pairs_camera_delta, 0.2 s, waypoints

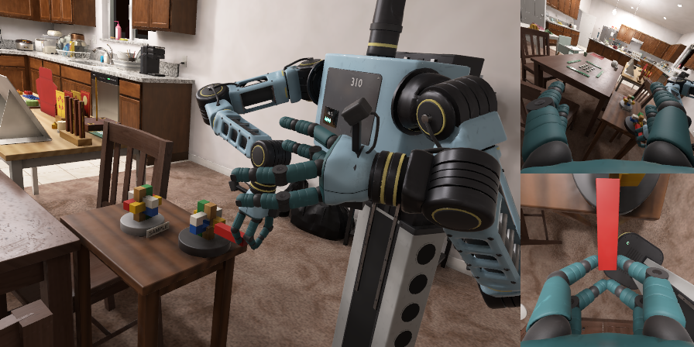R -25 159 894, -22 90 38, 60 -19 78, 17, tips 19 -16 130, 19 17 131, -19 5 127, -19 -6 127. L 12 -19 486, -88 -16 44, 45 -55 70, 112, tips 19 66 131, 19 -66 131, -19 -66 131, -19 66 131. Base. Camera 1251, 11 -95 -30

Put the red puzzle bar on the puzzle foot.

R: position x=-10 y=-3 z=+9 rotation rx=+0.4 ry=-0.3 rz=-0.6 grip=-15 thumb thumb_x=-1 thumb_y=+23 thumb_z=-11 index index_x=-1 index_y=-36 index_z=-22 middle middle_x=+0 middle_y=-22 middle_z=-15 ring ring_x=+0 ring_y=+22 ring_z=-14 | L: position x=+0 y=+0 z=+0 rotation rx=-0.1 ry=+0.0 rz=+0.0 | base forward=+0 left=+0 turn_left=+0.0
